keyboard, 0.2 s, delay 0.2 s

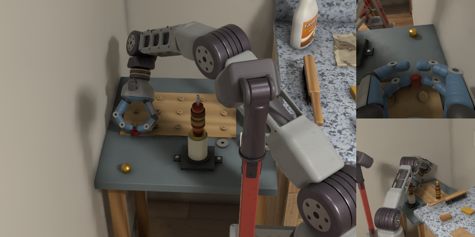R -150 1099 1268, -11 71 -69, -99 0 16, 10, tips 18 -17 129, 18 9 127, -18 18 131, -18 -18 131. Camera 1118, -1 64 77, 100 2 0

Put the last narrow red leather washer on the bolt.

> d11 r27 s8 x1
